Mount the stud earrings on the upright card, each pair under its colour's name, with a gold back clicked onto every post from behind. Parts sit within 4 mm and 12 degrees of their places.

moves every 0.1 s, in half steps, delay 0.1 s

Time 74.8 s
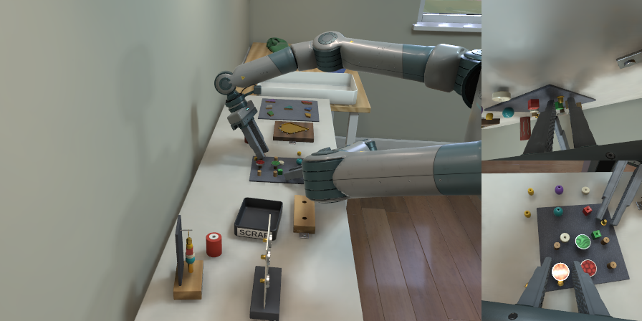C528 R520675592547587483466500406036e570590602 L538677563429551549443499418022e548619458

hold
hold
hold
hold
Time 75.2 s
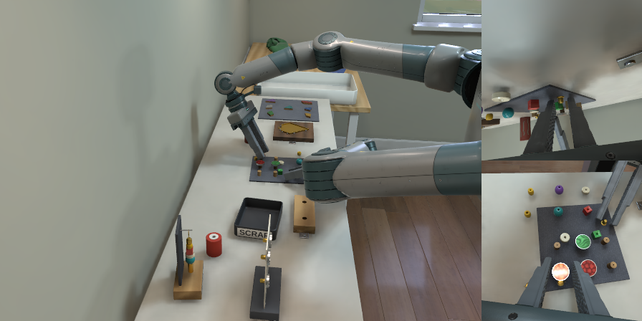C528 R520675592547587483466500406036e570590602 L538677563429551549443499418022e548619458

hold
hold
hold
hold
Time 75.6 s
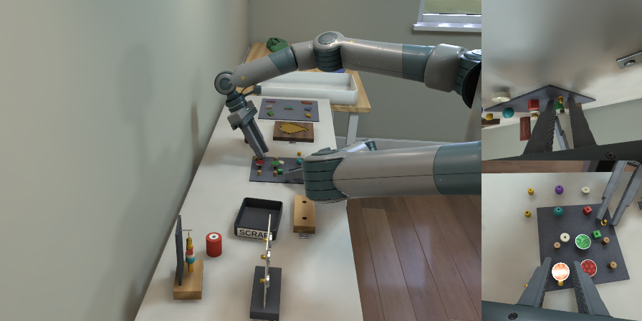C528 R520675592547587483466500406036e570590602 L538677563429551549443499418022e548619458

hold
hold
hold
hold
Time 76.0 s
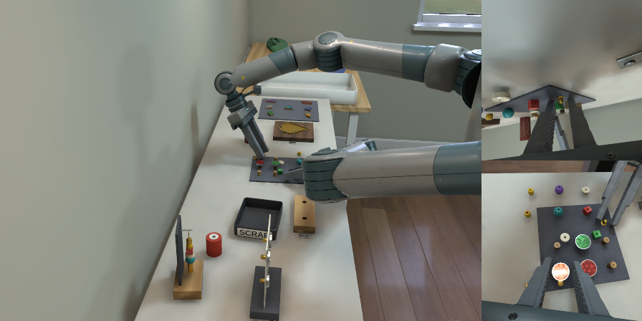C528 R520675592547587483466500406036e570590602 L538677563429551549443499418022e548619458

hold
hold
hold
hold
